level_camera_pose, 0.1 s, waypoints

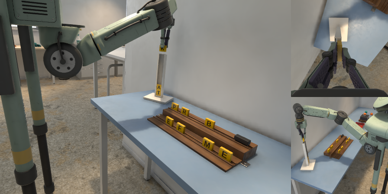R 102 41 1064, 0 100 0, -52 -1 -85, 9. Base. Camera 1127, 2 32 95, 100 -6 0
R526510516500600500448499415009 B500500500

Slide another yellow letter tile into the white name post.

R526511517500600500448500415000
